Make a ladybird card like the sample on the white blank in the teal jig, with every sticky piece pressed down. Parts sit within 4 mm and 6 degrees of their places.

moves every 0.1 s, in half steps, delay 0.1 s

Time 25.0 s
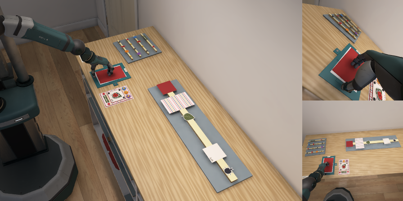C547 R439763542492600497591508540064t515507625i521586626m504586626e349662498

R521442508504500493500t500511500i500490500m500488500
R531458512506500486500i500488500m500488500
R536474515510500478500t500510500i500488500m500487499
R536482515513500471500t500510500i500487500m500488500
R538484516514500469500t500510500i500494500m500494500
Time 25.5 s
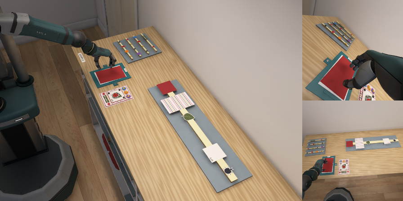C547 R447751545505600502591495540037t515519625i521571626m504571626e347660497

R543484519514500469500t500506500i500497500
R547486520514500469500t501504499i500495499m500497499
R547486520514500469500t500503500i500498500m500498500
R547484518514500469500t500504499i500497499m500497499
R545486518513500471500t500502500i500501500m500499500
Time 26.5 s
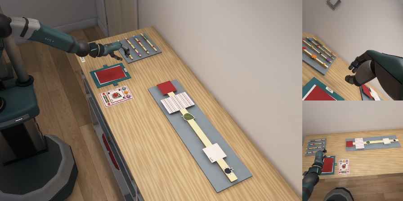C547 R468745554547586521578448535019t515530624i521564625m504564625e355665500

hold
B501500501
B508500509
B520500524
R499500498 B534501542
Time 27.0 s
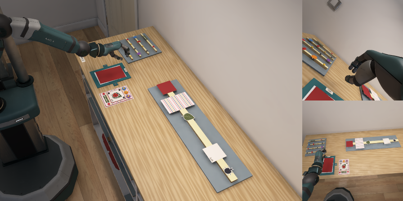C547 R468744555547586522577448537019t515530624i521564625m504564625e357665498

R500500500 B546502556
B554503565
B558504568
B557504568
R499500502 B553503562
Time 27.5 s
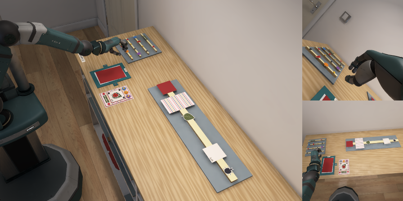C547 R464744567540586533566448554019t515530624i521564625m504564625e369665485

B544502551
R498500501 B533501538
B519501522
R500500500 B509501504
R500500500 B512500485
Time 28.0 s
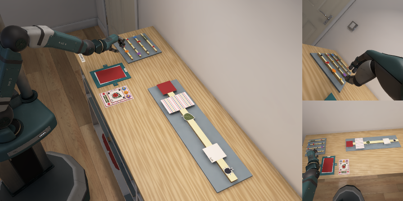C547 R461744572536586537560448562019t515530624i521564625m504564625e377665479

B526500467
R506498492 B542499451
B553498439
R501500498 B558497431
R499500498 B560496430
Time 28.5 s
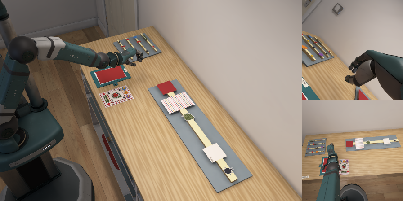C547 R494745530542586530570448550019t515530624i521564625m504564625e395665454

B556497434
B548497444
B537498456
B524499473
R499500502
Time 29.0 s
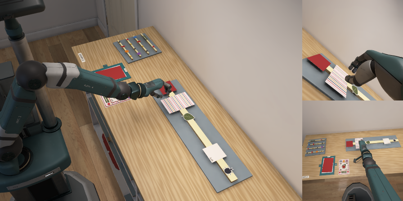C547 R520744481547586522578448536019t515530624i521564625m504564625e408665426

R496500507
hold
hold
hold
R500498500
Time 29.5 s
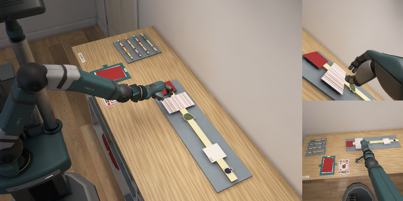C547 R520745482547586522578448536019t515530624i521564625m504564625e408665426

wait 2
R500500500
hold
R498506501501500498500
R494524502506500486500
R492544502510500476500
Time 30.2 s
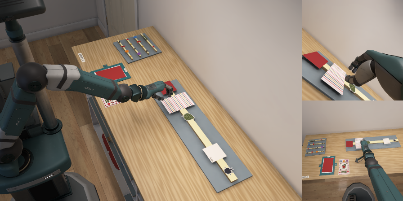C547 R520745482549584522577446536019t515530624i521564625m504564625e409666426

R490552503513500473500
R490552503512500476500
R494548502509500481500
R501542504505500488500
R508536506
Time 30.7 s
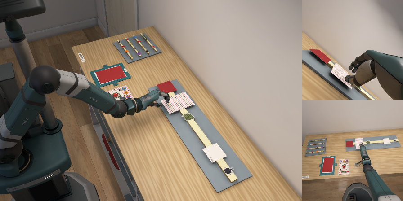C547 R519758483564570530564429530019t515530624i521564625m504564625e418674431

R513528509
R517514510
R519504509500500500500
R519496509
R517494508
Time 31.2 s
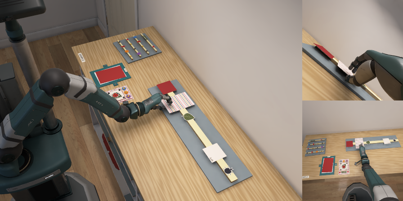C547 R523762485565570531563428530019t515530624i521564625m504564625e422678433

R509494504
hold
hold
Rt500502500i500498500m500497500
Rt500505500i500496500m500495500
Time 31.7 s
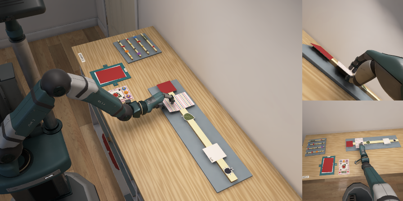C547 R525762486565570531563428530019t515530624i521564625m504564625e423678433

Ri500496500m500495500
Rt500505500i500495500m500495500
Rt500505500i500495500m500495500
Rt500505500i500495500m500495500
Rt500499500i500495500m500494500
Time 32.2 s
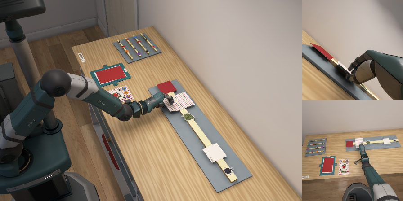C547 R525762486565570531563428530006t515536625i521558625m504556626e422678433

Rt500498500i500495500m500495500
Rt500498500i500495500
Rt500507498i500499499m500500499
Rt500509498i500499499
Rt500510498i500499499m500500499
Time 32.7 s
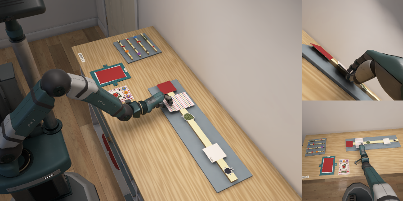C547 R525762486565570531563428530001t515536624i521553625m504552625e422678433

Rt500506499i499497499m501497499
Rt500504499
R505482503
R512456505
R517438508
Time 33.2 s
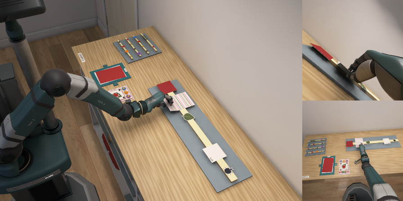C547 R525759486565570531563428530000t515539624i521553625m504552626e421677432

R522434510
R524432512
R522426510
R493430496502500499500
R455442475
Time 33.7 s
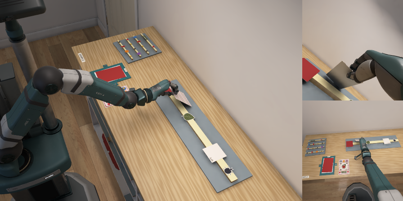C547 R531741489565570531563428530000t515539624i521553625m504552625e415671429

R424466460
R407488452
R404504451500500500500
R404508451
R416508456498500501500
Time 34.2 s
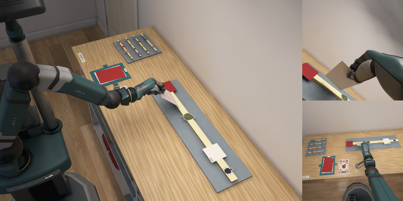C547 R509735477566569531562427529000t515539624i521553625m504552625e398659421

R431506464
R456506477
R481504491501500502500
hold
hold
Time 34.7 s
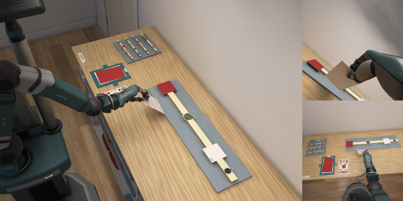C547 R497736471565569530563428529000t515539624i521553625m504552625e391656418

hold
B496500506
B485500519
B472499534
R498498507 B460499545
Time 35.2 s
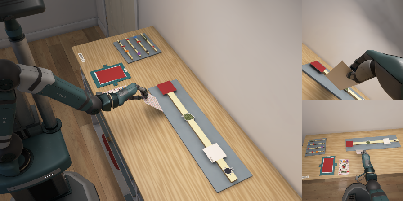C547 R493736481564569534562428532000t515539624i521553625m504552625e388656425

R499498502 B452498554
B447498562
R498500501 B446497566
B449498564
B454498557
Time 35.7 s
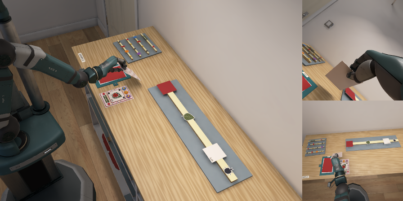C547 R461736532555569547553428545000t515539624i521553625m504552625e372656454

B464499546
B475499533
B488500515
R503500495 B492500497
B485500481
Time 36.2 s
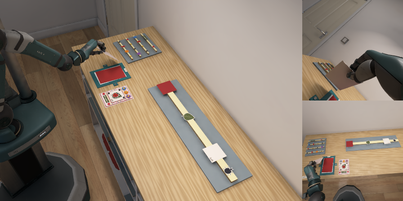C547 R441736555549569553547428551000t515539624i521553625m504552625e363656466

B471501464
R497498503 B458502447
B449503435
R501500498 B445504430
B445504429
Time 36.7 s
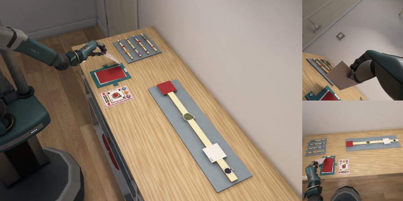C547 R442736551557569544555428542000t515539624i521553625m504552625e349656477

R501500498500500500500 B448504434
B455503444
R500500500 B466502458
B479501475
R502500499
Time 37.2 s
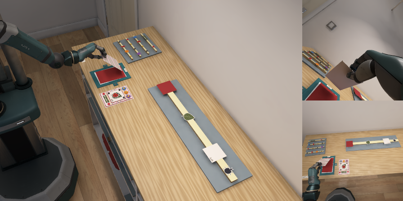C547 R443736544565569531563428530000t515539624i521553625m504552625e338656489

R501500502
R500500500
hold
hold
hold
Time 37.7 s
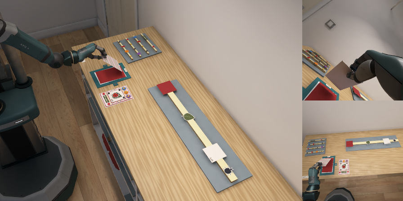C547 R443736544565569531563428530000t515539624i521553625m504552625e338656489

R511520503
R522542504
R518548503
R504540499t501502499i500498499
R494524495t500501500i500499500m500499500
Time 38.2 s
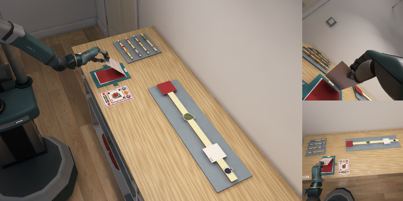C547 R446744545565569531563428530000t515540624i521553625m504552625e346660493

R492516494500500500500t500499500i500501500m500501500
R490510495t500497500i500503500m500504500
R490508495t500499500i500501500m500501500
R490514495t500498500i500503500m500502500
R488518495t500494500i500507500m500508500
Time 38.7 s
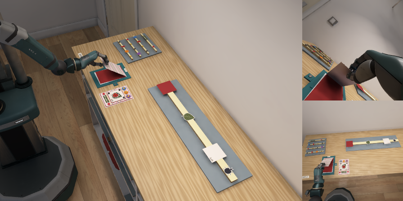C547 R444748543565569531563428529002t515537624i521555625m504554625e347660494

R488520495t500489500i500509500m500511500
R488520495i500506500m500507500
R491520496497500505500t500488500i500507500m500507500
R493520498496500509500t500489500i500506500m500506500
R496518501494500514500t500490500i500506500m500506500
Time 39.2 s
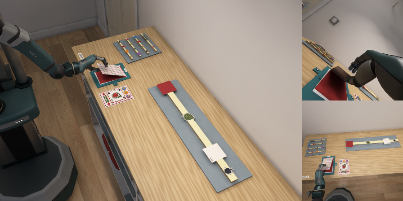C547 R441754542563571530564430530025t515525624i521565625m504565625e349661494

R498518501490500517500t500490499i500506500m500506500
R501516502491500519500t500493500
R501514502491500519500t500493500i500505500m500505500
R502514501489500520500t501496500
R502514501490500522500t501496500i500505500m500505500
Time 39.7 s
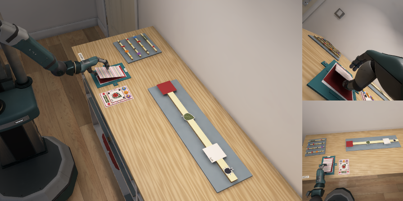C547 R441759542551583524575444535046t515512624i521573625m504573625e347660494

R505512503492500521500t501498500
R505508503491500519500t500497500i500505500m500505500
R507506502489500520500t500499500
R507506502491500519500
R502504501495500512500t500501500
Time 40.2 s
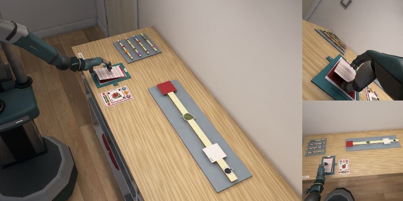C547 R442762543534593516584462540055t516509624i521579625m504579625e347660493

Rt500502500
R500498500t499503501
hold
Rt499502501
Rt500502500
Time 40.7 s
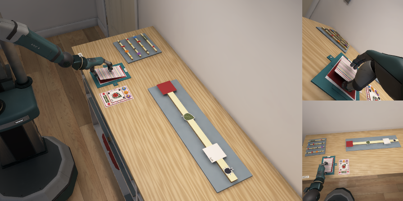C547 R442762543531594515585466540053t515511624i521579625m504580625e347660493

Rt500502500
hold
hold
R501504502494500514500
R501508502487500527500
R502508501486500531500
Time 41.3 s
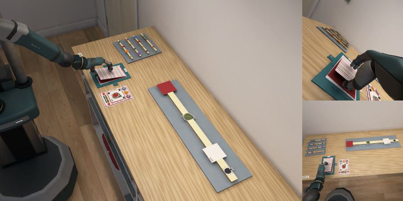C547 R442763543525596512587473541051t515513625i521579625m504580625e347660494

R502506501486500529500
R502506501487500527500
R502506501488500524500
R502506501490500522500
R502506501491500519500
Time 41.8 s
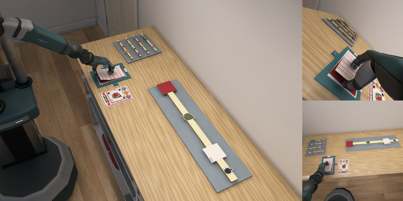C547 R441765543500600500590500543050t515514625i521579625m504579625e352663496

R500506500t500499499
Rt500496499i501502500m500502500
R495506497i501502501
Rt500495500i501504501m499504501
R495506497
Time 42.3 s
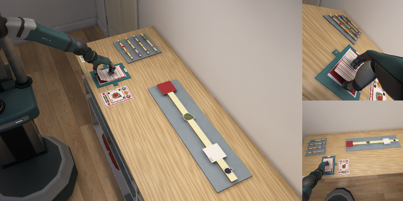C547 R441765543494600497590507543055t515511624i521581625m504581625e353663496

Rt501495500i500505500m500504500
R495508497i500505500
Rt500501501m500503500
Ri500504500
Rt500503500
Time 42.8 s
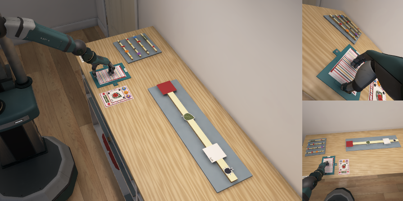C547 R440765542494600497590506543063t515507624i521584626m504585625e352663496

Rt500502500
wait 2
R498498499t500496500i501508499m500505500
R502492501i501509499m500506500
R524494510502498493500i500504500m500504500
R540500517506498486500i500498500m501500500
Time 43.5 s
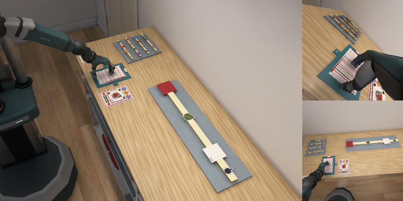C547 R441764543494600497590507543069t515506625i522592625m504590625e352663496

R531508514505500490500m500498500
R510512505i500497500
R500510500
R500506500
R507506502500500500500
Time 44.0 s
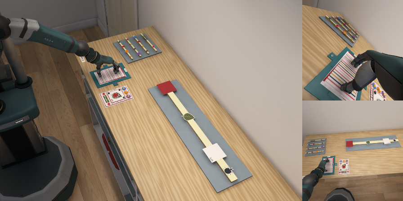C547 R446766545500600500590500543068t515505624i521588625m504588625e355665498

R514506506
R521506508m500501501
R522506510t500502500m500502501
R522506510t500503500m500503501
R519506509m500505501
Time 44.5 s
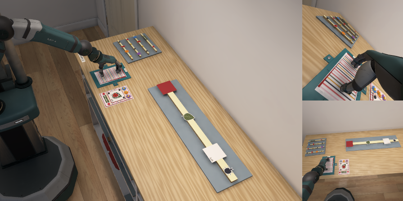C547 R451766547500600500590500543067t515504624i521588625m504585625e359668499

R512506505
Rt499502500m500506501
Rm500506501
Rt499502500m500506501
Rt499500500i500502500m500508501
R498498501
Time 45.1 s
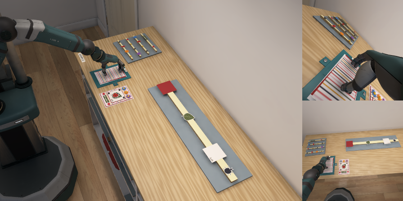C547 R453766548501600500590499543068t515505624i521588625m504588625e360668500

R498486501500500500500t500499500m500508500
R501468502t500498500m500504500
R500454500m500498499
R498452501m500495500
R500458500
